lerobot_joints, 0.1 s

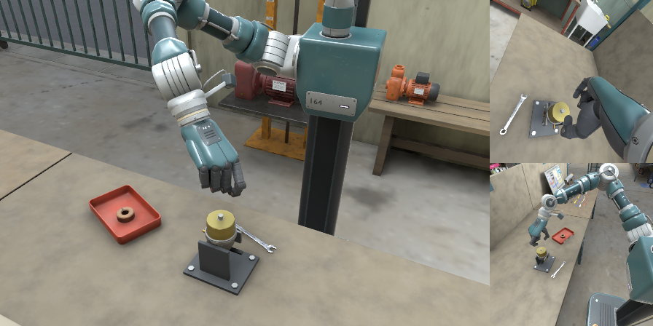R joints 134 40 -135 96 -39 42 148, 560 -97 202, -1 0 -100, 50 87 0, 25, tips 17 19 107, 17 75 107, 7 44 74, -10 40 66, -21 39 59. Torso joints 576. Camera 1126 169 686, -77 -30 -56, -37 93 1
{"j1.pos": 133.6, "j2.pos": 40.2, "j3.pos": -135.3, "j4.pos": 96.0, "j5.pos": -39.2, "j6.pos": 42.0, "j7.pos": 147.9, "grip.pos": 26, "thumb_x.pos": 16.5, "thumb_y.pos": 19.2, "thumb_z.pos": 106.6, "index_x.pos": 16.7, "index_y.pos": 74.9, "index_z.pos": 107.3, "middle_x.pos": 6.6, "middle_y.pos": 43.6, "middle_z.pos": 74.0, "ring_x.pos": -10.0, "ring_y.pos": 40.4, "ring_z.pos": 65.7, "little_x.pos": -21.3, "little_y.pos": 39.4, "little_z.pos": 59.0, "t1.pos": 575.5}

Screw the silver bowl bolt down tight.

{"j1.pos": 139.7, "j2.pos": 41.7, "j3.pos": -135.1, "j4.pos": 98.8, "j5.pos": -38.8, "j6.pos": 45.8, "j7.pos": 150.9, "grip.pos": 27, "thumb_x.pos": 15.8, "thumb_y.pos": 18.8, "thumb_z.pos": 107.4, "index_x.pos": 16.6, "index_y.pos": 75.1, "index_z.pos": 107.5, "middle_x.pos": 6.7, "middle_y.pos": 43.6, "middle_z.pos": 74.2, "ring_x.pos": -10.1, "ring_y.pos": 40.2, "ring_z.pos": 65.5, "little_x.pos": -21.4, "little_y.pos": 38.8, "little_z.pos": 59.5, "t1.pos": 575.6}
